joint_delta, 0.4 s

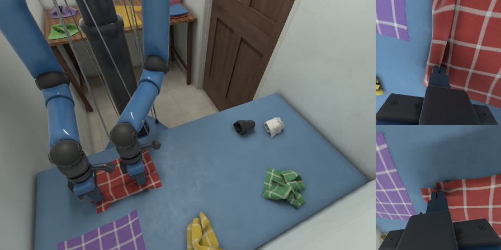R joints -9 3 92 -1 -80 95, 508 -156 775, 26 1 -97, -96 -6 -26, 3. L joints -31 11 82 -9 -80 -55, 499 -1 775, 26 1 -96, -96 -5 -26, 2. Torso joints 699. Base. Camera 786 62 1444, -57 22 -79, 33 94 2

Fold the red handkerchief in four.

R509607371513415495503 L545595373568446450503
